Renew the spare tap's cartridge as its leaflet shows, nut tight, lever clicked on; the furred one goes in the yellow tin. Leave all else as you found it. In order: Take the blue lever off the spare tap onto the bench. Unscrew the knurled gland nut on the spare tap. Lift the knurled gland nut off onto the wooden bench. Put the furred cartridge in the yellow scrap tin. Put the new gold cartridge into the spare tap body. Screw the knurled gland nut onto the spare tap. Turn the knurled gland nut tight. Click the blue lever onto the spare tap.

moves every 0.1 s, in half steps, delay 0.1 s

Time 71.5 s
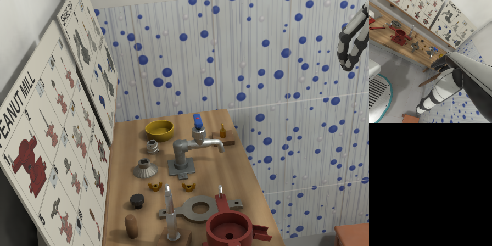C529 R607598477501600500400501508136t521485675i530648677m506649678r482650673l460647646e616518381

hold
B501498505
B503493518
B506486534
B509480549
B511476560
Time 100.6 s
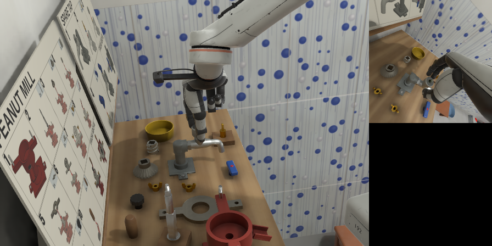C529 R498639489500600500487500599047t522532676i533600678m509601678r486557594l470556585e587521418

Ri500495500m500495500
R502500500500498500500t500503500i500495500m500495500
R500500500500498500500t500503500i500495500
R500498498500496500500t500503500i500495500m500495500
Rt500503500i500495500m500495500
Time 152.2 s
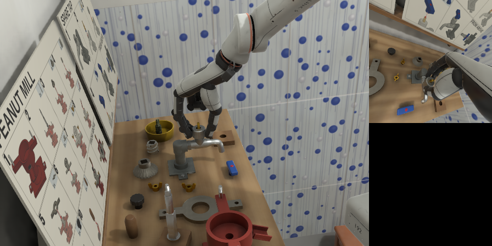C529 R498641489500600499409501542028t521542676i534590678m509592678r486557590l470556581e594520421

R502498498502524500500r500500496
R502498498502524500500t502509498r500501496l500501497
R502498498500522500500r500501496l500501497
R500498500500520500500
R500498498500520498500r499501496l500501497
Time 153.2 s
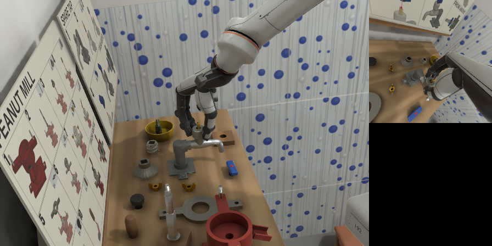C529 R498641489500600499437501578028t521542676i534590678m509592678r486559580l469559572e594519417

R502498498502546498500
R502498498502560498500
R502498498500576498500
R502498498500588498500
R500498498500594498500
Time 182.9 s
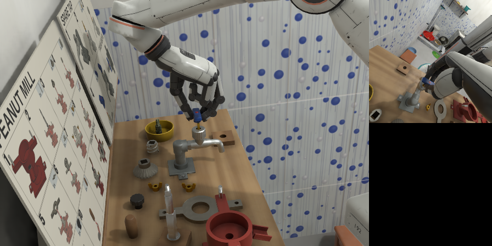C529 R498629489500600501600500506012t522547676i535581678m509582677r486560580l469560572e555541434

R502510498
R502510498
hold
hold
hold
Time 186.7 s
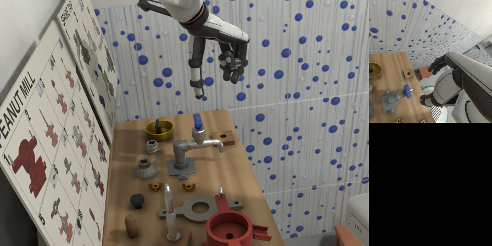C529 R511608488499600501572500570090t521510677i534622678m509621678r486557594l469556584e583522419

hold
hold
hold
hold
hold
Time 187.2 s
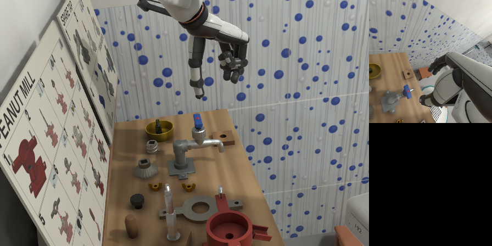C529 R511608488499600501572500569090t521510677i534622678m509621678r486557594l470555584e583522419

hold
hold
hold
hold
hold
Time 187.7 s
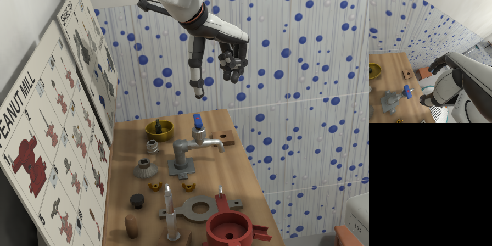C529 R511608488499600501572500569090t521510677i534622678m509621678r486557594l470555584e583522419

done
